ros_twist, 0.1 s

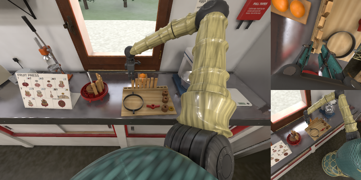R 699 -498 183, 0 -1 -100, -79 61 -1, 28. Base. Head -40 45. Camera 112 -53 752, 54 -45 -71, -64 -77 0

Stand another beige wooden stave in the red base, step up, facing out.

twist: {linear: {x: 0.004, y: 0.002, z: -0.078}, angular: {x: 0.00, y: 0.00, z: 0.00}}
gripper: {position: 0.028}
cmd_vel: {linear: {x: 0.000, y: 0.000}, angular: {z: 0.00}}
head: {pan: 0.00, tilt: 0.00}
